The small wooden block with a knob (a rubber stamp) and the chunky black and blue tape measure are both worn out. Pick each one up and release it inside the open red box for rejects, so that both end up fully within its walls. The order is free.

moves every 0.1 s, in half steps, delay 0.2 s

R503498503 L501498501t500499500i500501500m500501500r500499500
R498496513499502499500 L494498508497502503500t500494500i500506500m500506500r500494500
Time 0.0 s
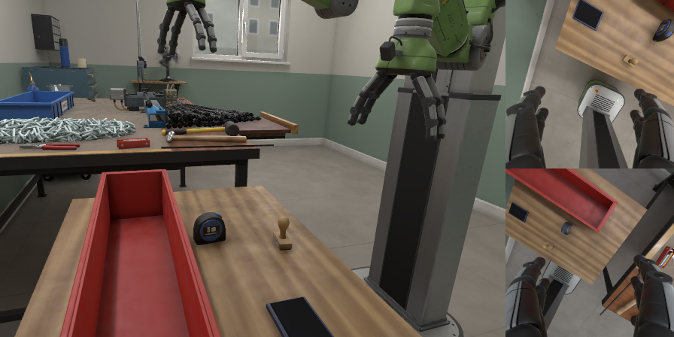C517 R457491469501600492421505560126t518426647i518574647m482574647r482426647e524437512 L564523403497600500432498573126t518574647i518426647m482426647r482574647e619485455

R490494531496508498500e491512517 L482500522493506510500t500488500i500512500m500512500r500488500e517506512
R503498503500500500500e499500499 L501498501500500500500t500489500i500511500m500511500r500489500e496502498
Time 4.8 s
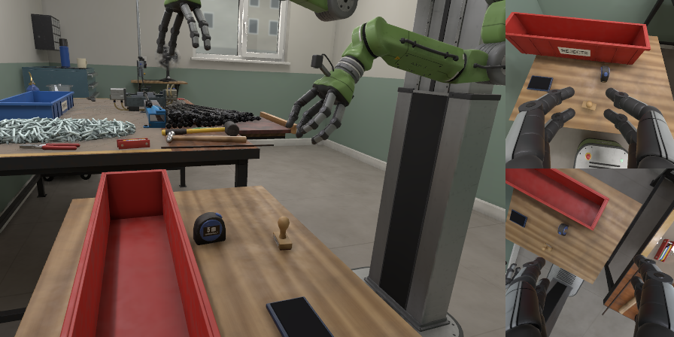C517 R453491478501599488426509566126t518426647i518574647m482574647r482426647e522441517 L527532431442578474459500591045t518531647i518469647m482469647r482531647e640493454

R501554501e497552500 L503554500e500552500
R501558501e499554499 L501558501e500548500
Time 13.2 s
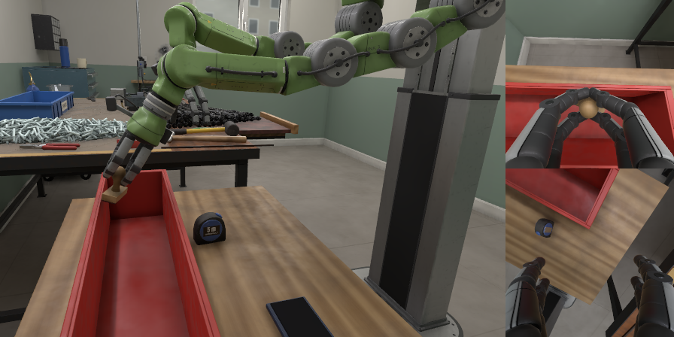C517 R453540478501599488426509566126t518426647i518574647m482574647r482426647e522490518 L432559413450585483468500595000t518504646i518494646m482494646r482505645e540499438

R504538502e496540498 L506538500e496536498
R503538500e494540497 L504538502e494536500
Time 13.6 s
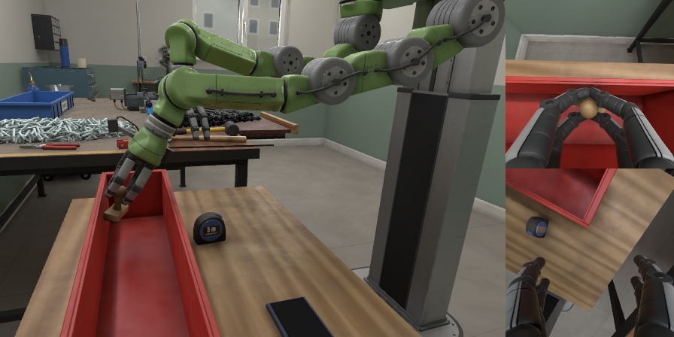C517 R453549478501599488426509566126t518426647i518574647m482574647r482426647e522499518 L432568413450585483468500595000t518504646i518494646m482494646r482505645e540509438

R503540500e496540498 L504538502e496536498
R503538500e496540498 L504538502e496536498
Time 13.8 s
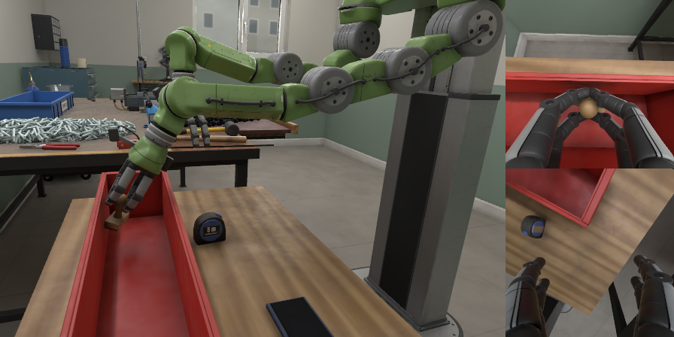C517 R453553478501599488426509566126t518426647i518574647m482574647r482426647e522504518 L432573413450585483468500595000t518504646i518494646m482494646r482505645e540513438

R501538501e496540498 L503536500e496536498
R503534503e496538498 L504532499e496538498
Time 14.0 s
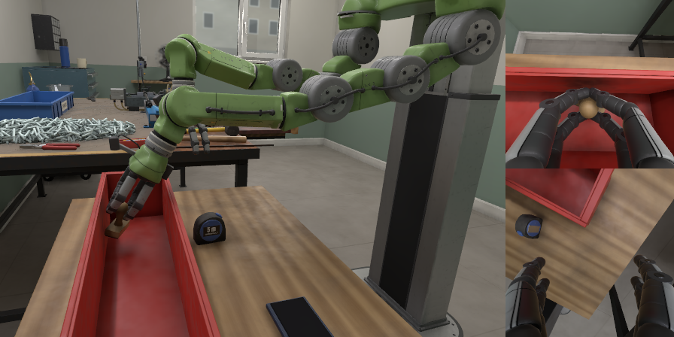C517 R453557478501599488426509566126t518426647i518574647m482574647r482426647e522506518 L432576413450585483468500595000t518504646i518494646m482494646r482505645e540516438

R504524502e496528498 L506522500e497532500
R503508500e494512497 Le496516501
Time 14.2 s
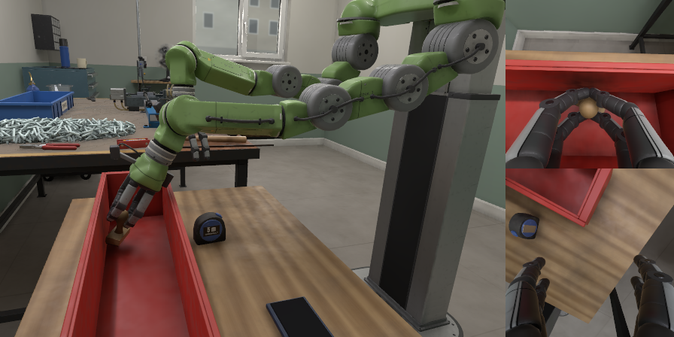C517 R453561478501599488426509566126t518426647i518574647m482574647r482426647e522510517 L432581413450585483468500595000t518504646i518494646m482494646r482505645e540520438

L504498502
hold
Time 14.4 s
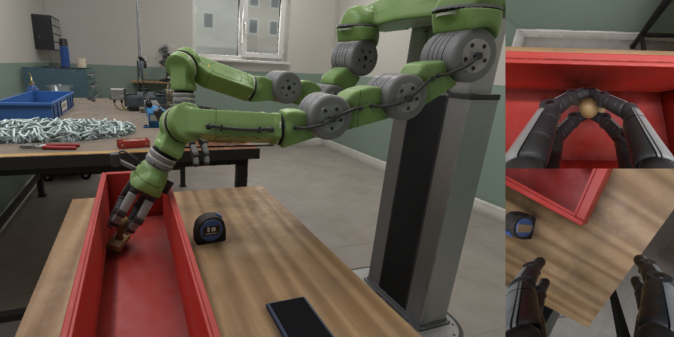C517 R453564478501599488426509566126t518426647i518574647m482574647r482426647e522514518 L432584413450585483468500595000t518504646i518494646m482494646r482505645e540525438

hold
hold
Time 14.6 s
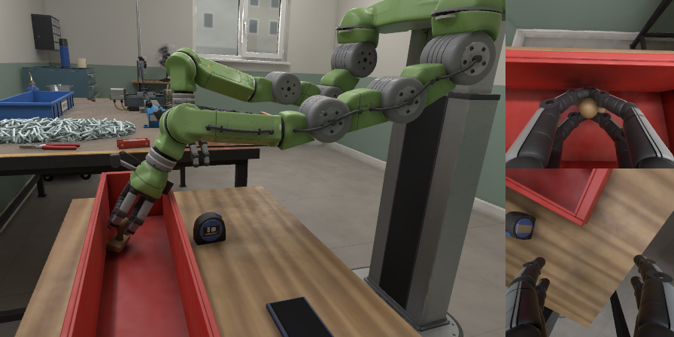C517 R453564478501599488426509566126t518426647i518574647m482574647r482426647e522514517 L432584413450585483468500595000t518504646i518494646m482494646r482505645e540525438

Lt500489494i500517491m500516491r500485492
Lt500500497i500505496m500504496r500497497
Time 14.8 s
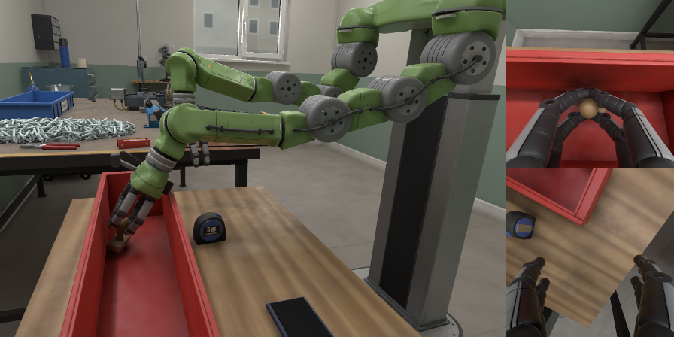C517 R453564478501599488426509566126t518426647i518574647m482574647r482426647e522514517 L432584413450585483468500595000t518504646i518494646m482494646r482505645e540525438

Lt500514500i500489500m500489500r500512501
Lt500518501i500483501m500483501r500518502
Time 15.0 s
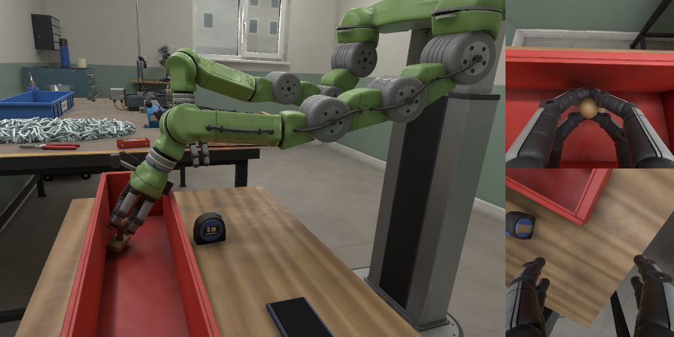C517 R453564478501599488426509566126t518426647i518574647m482574647r482426647e522514517 L432584413450585483468500595000t518504646i518494646m482494645r482505645e540525438

Lm500484502
hold
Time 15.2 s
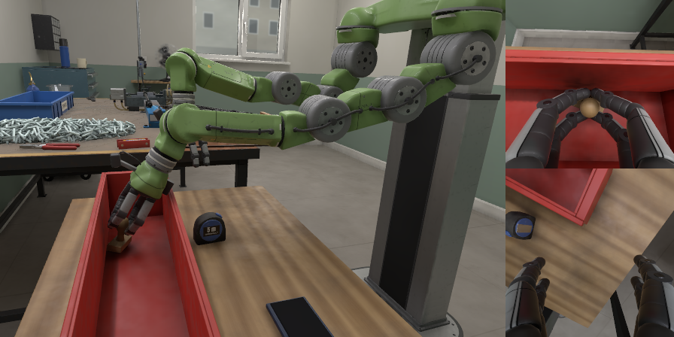C517 R453564478501599488426509566126t518426647i518574647m482574647r482426647e522514517 L432584413450585483468500595006t518512645i518490645m482490645r482510645e540525438

hold
Lt500501500
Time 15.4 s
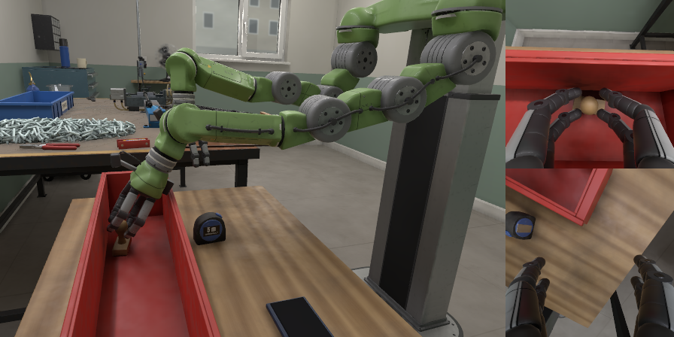C517 R453564478501599488426509566126t518426647i518574647m482574647r482426647e522514517 L432584413450585483468500595027t518522646i518479646m482479646r482521647e540525438

Li500499500
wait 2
L507482502t500505500i500495500m500495500r500506500
L510462505t500510500i500489500m500489500r500511500
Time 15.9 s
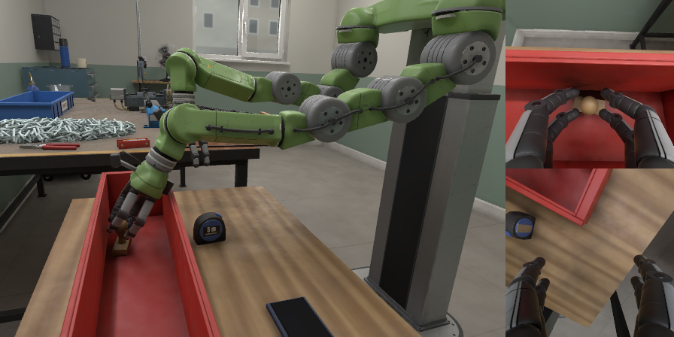C517 R453564478501599488426509566126t518426647i518574647m482574647r482426647e522514517 L432584413450585483468500595031t518524647i518477647m482477646r482523647e540525438

L513438505t500513500i500486500m500486500r500514500
L515420505i500490500m500490500
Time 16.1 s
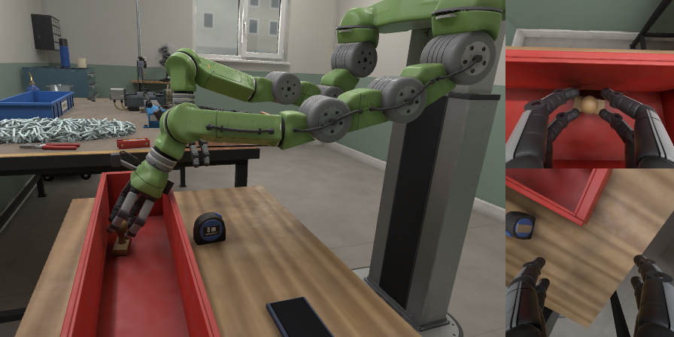C517 R453564478501599488426509566126t518426647i518574647m482574647r482426647e522514517 L432582413450585483468500595033t518525647i518476647m482476646r482524647e540526438

L522402507t500505500
L533394513
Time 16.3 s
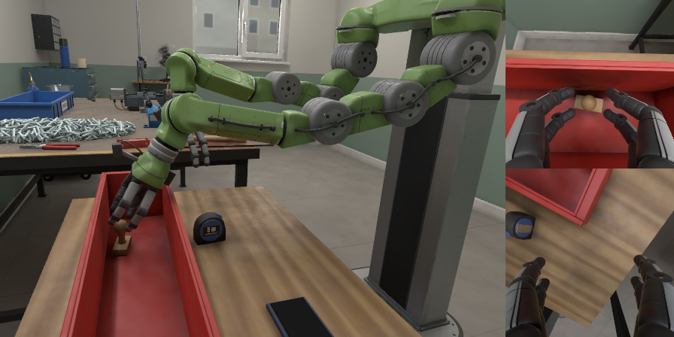C517 R453564478501599488426509566126t518426647i518574647m482574647r482426647e522514517 L434574413449584483468500595053t518535647i518465647m482465647r482534647e542527438

L559408522499498501500
L584432531497496503500
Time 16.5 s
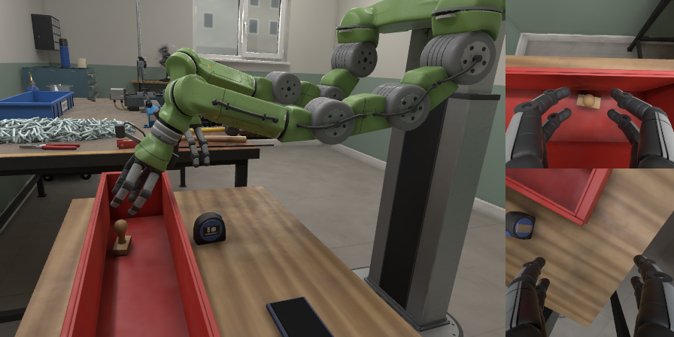C517 R453564478501599488426509566126t518426647i518574647m482574647r482426647e522514517 L436563414449584483468500595059t518537647i518463647m482463646r482537647e543526439

L600464538497494506500
L609490541495492507500
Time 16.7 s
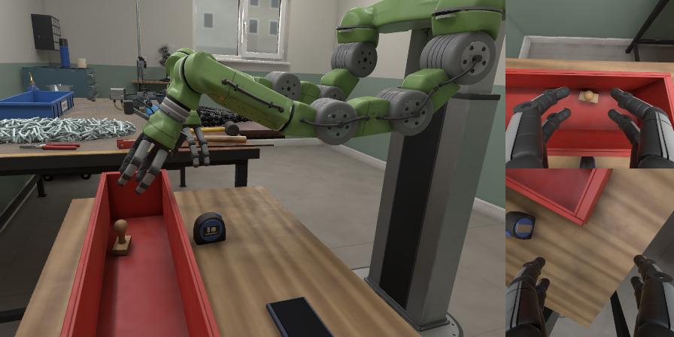C517 R453564478501599488426509566126t518426647i518574647m482574647r482426647e522514517 L443554417448583482467500594059t518538647i518462647m482462646r482538647e549532441

L612512544495492507500
L609524541495492507500
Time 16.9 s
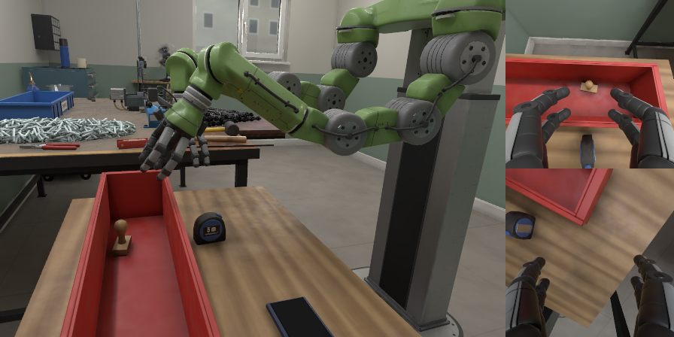C517 R453564478501599488426509566126t518426647i518574647m482574647r482426647e522514517 L454551421445581480465500594059t518538647i518462647m482462646r482538647e558540444

L596544536497492506500
L582562530497492506500
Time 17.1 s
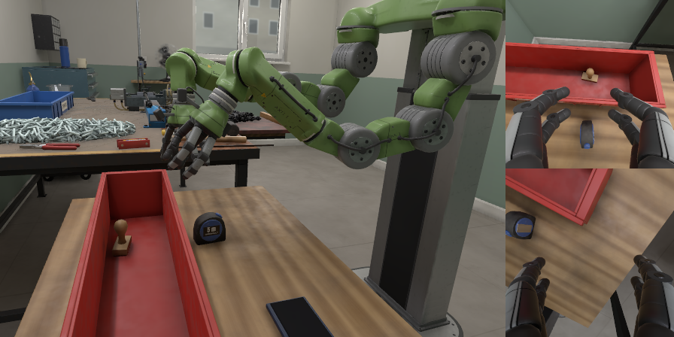C517 R453564478501599488426509566126t518426647i518574647m482574647r482426647e522514517 L466552426443579477463500593059t518538647i518462647m482462646r482538647e569548448

L563568524497494506500
L545562516498494504500
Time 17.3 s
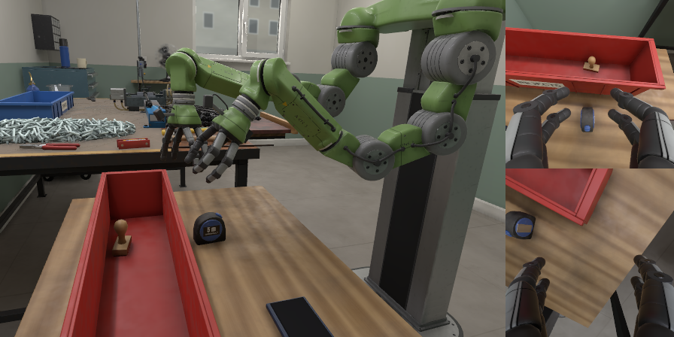C517 R454564478501599488426509566126t518426647i518574647m482574647r482426647e522514517 L476557429441577474460500592059t518538647i518462647m482462646r482538647e579555450

L528546510499496501500
L517530506499498501500
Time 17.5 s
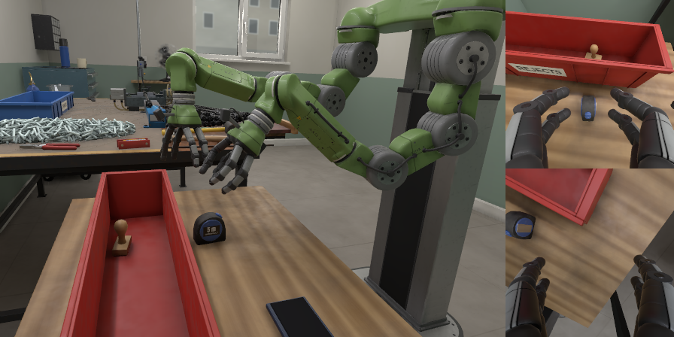C517 R454564478501599488426509566126t518426647i518574647m482574647r482426647e522514517 L481563431440575473459500591059t518538647i518462647m482462646r482538647e584557451

L508514503
hold
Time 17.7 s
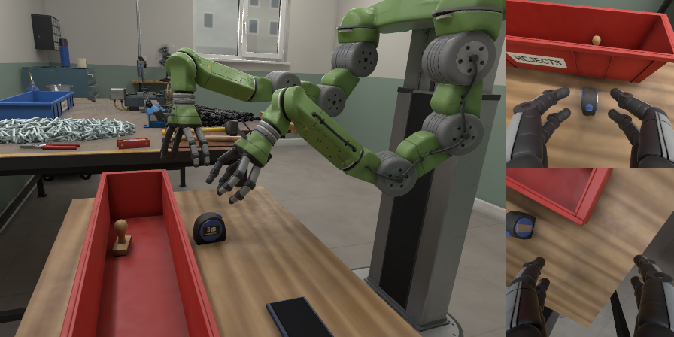C517 R453564478501599488426509566126t518426647i518574647m482574647r482426647e522514517 L484568432440575471457500590059t518538647i518462647m482462646r482538647e589560451

L501500501
hold
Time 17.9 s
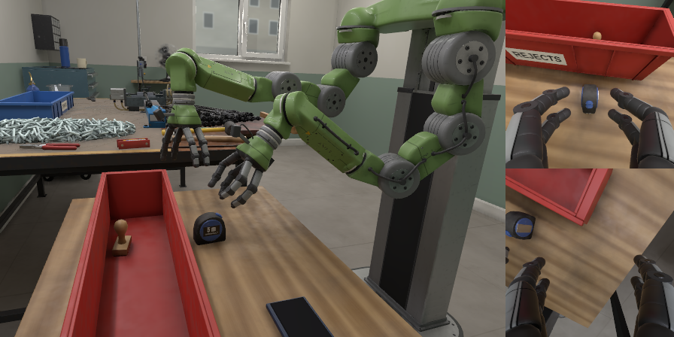C517 R453564478501599488426509566126t518426647i518574647m482574647r482426647e522514517 L485570433440574471457500590059t518538647i518462647m482462646r482538647e590561451

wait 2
L500498500
hold
L500500500
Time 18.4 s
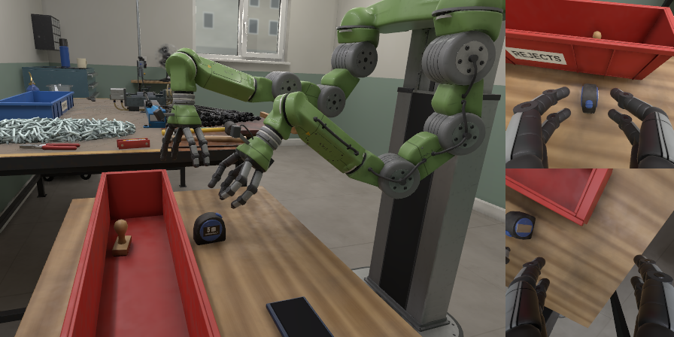C517 R453564478501599488426509566126t518426647i518574647m482574647r482426647e522514517 L485570433440574471457500590059t518538647i518462647m482462646r482538647e590561451

hold
hold
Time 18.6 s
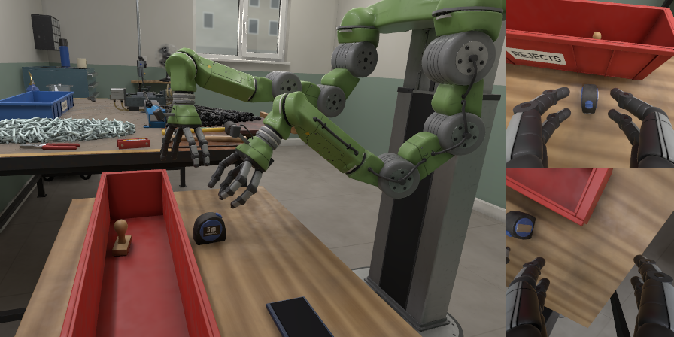C517 R453564478501599488426509566126t518426647i518574647m482574647r482426647e522514517 L485570433440574471457500590059t518538647i518462647m482462646r482538647e590561451

hold
L496514498
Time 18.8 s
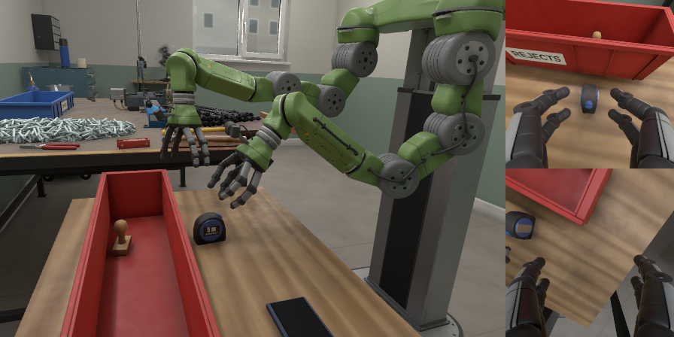C517 R453564478501599488426509566126t518426647i518574647m482574647r482426647e522514517 L485571433440575471457500590059t518538647i518462647m482462646r482538647e590561451

L490532495t500497500i500503500m500503500r500497500
L485546492500502500500t500495500i500505500m500505500r500495500
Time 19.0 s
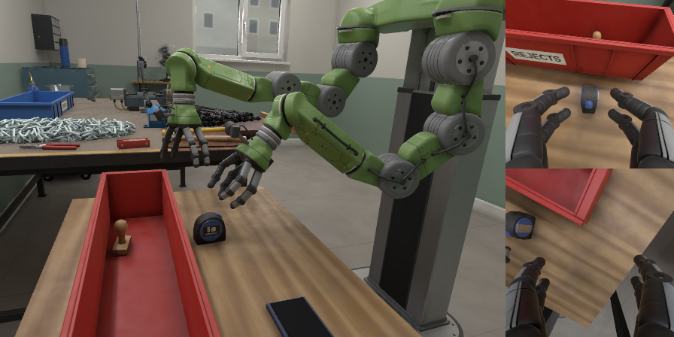C517 R453564478501599488426509566126t518426647i518574647m482574647r482426647e522514517 L484571433440574471457500590059t518538647i518462647m482462646r482538647e590561451

L479554492t500495500i500505500r500495500
L480550494t500499500i500501500m500501500r500499500
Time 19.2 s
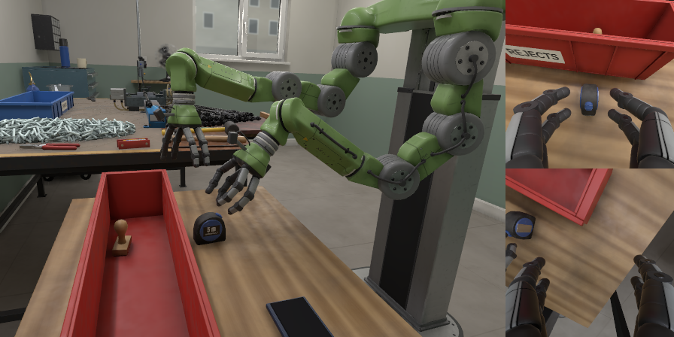C517 R453564478501599488426509566126t518426647i518574647m482574647r482426647e522514517 L482577432440575471457500590055t518535647i518464647m482465647r482536647e590562451

L486542494t500492499i500511498m500511498r500489498
L490530495t500498500i500502500m500502500r500497500
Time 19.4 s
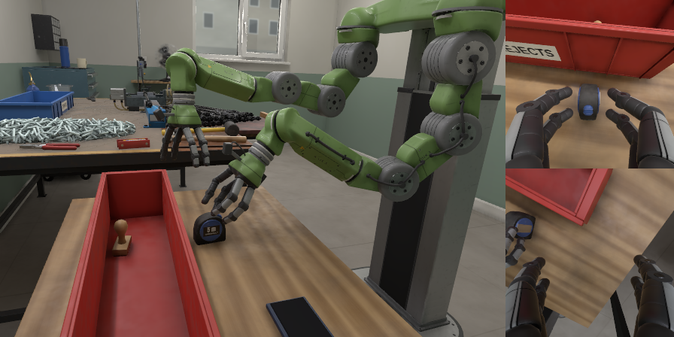C517 R453564478501599488426509566126t518426647i518574647m482574647r482426647e522514517 L480582431440575472457500590051t518533647i518467647m482466647r482534647e590563451

L493520495t500495500i500505500m500504500r500495500
Lt500496501i500503501m500503501r500496501
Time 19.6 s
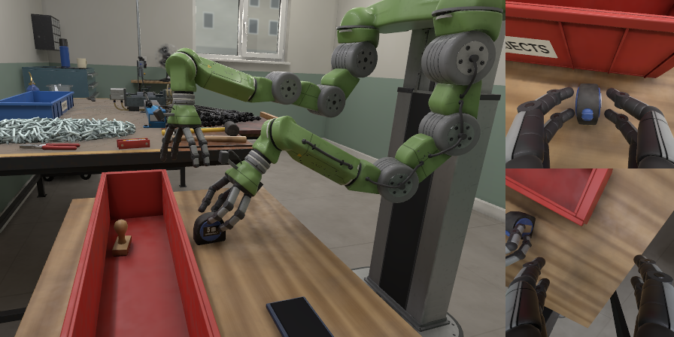C517 R453564478501599488426509566126t518426647i518574647m482574647r482426647e522514517 L478586430440575472457500591041t518529646i518472646m482472646r482528646e589564451

L500500500t500495500i500504500
Lt500495500i500505500m500504500r500495500
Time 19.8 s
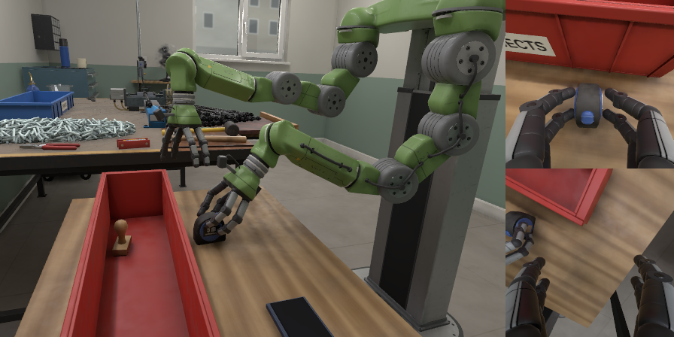C517 R453564478501599488426509566126t518426647i518574647m482574647r482426647e522514517 L478588430440575472457500591041t518528647i518472646m482471646r482528647e589564451

Lt500494500i500505500m500505500r500494500
Lt500495500i500500501m500505500r500494500
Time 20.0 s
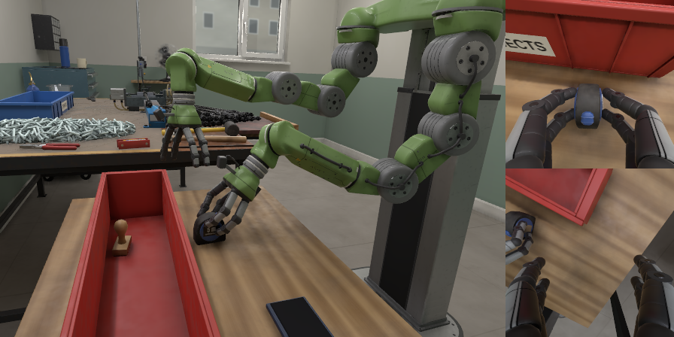C517 R453564478501599488426509566126t518426647i518574647m482574647r482426647e522514517 L478588430440575472458500591035t518525647i518474647m482474647r482525647e589564451

Lt500499500i500499500m500501500r500495500
Lt500492497i500512496m500511496r500489496
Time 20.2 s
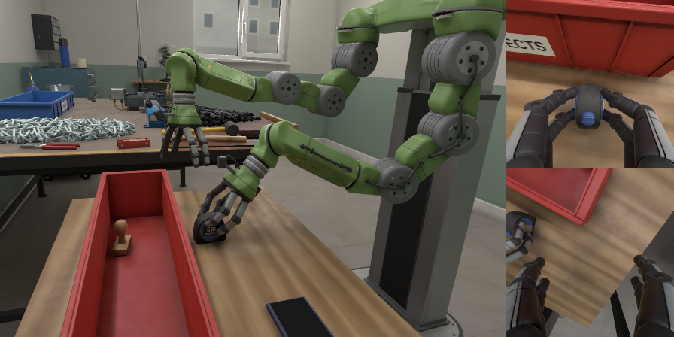C517 R453564478501599488426509566126t518426647i518574647m482574647r482426647e522514517 L478588430440575472458500591030t518522647i518475647m482476647r482521647e589564451

Lt500480491i500529488m500528488r500473487
Lt500470485i500542478m500542478r500460477
Lt500470484i500543476m500543476r500459475
hold
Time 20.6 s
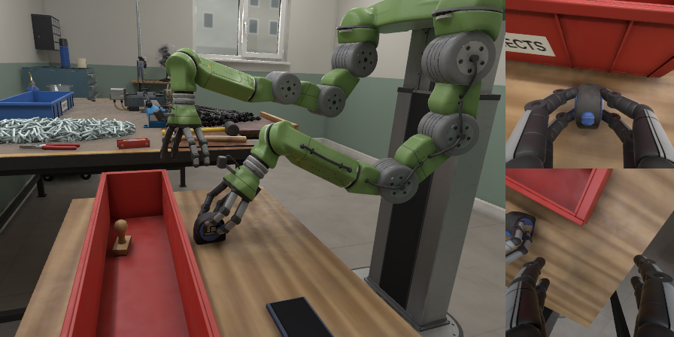C517 R453564478501599488426509566126t518426647i518574647m482574647r482426647e522514517 L478588430440575472458500591026t518519646i518477646m482477646r482519646e589564451

Li500542477
hold
L503496500
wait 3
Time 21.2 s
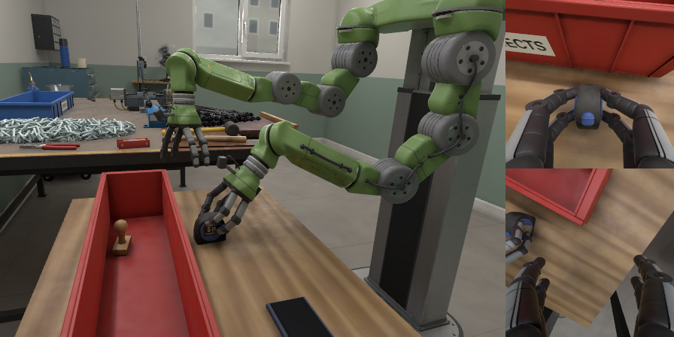C517 R453564478501599488426509566126t518426647i518574647m482574647r482426647e522514517 L478588430440575472458500591025t518519646i518478646m482478646r482519646e589564451

L499478499
L497458497
L495436494
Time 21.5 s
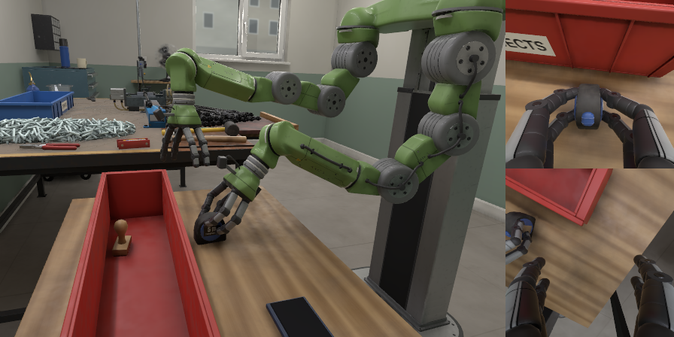C517 R453564478501599488426509566126t518426647i518574647m482574647r482426647e522514517 L478586430440575472458500591025t518519646i518478646m482478646r482519646e589564451

L493418493500498500500
L493400490
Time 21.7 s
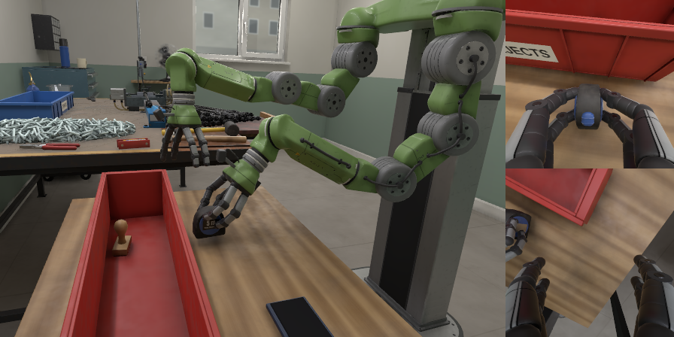C517 R453564478501599488426509566126t518426647i518574647m482574647r482426647e522514517 L477582429440575472458500591025t518519646i518478646m482478646r482519646e588563450

L491392487500498500500
L482390481501498499500
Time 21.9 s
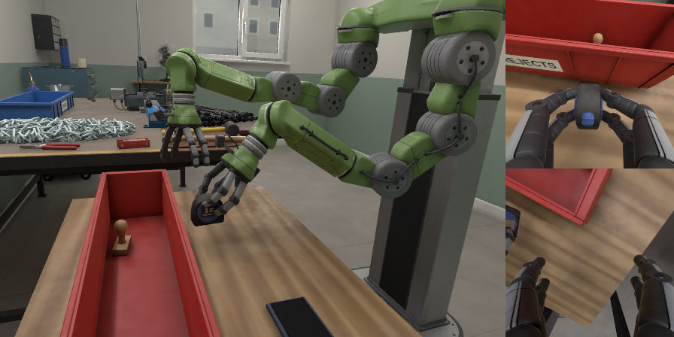C517 R453564478501599488426509566126t518426647i518574647m482574647r482426647e522514517 L476573428440575471457500590025t518519646i518478646m482478646r482519646e585561450

L474398472502496496500
L457426450502496496500
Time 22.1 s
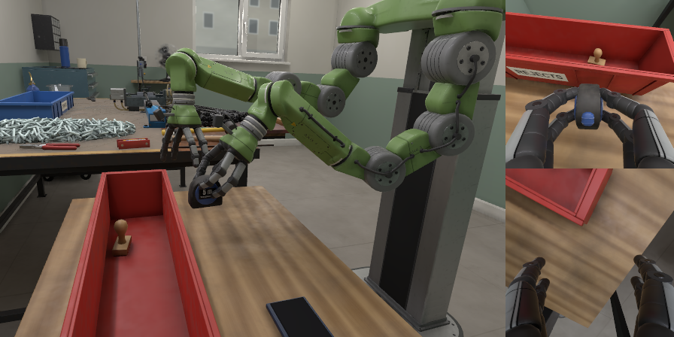C517 R453564478501599488426509566126t518426647i518574647m482574647r482426647e522514517 L474558426440575471456500590025t518519646i518478646m482478646r482519646e576554449

L440456433503498494500
L432480421505498493500
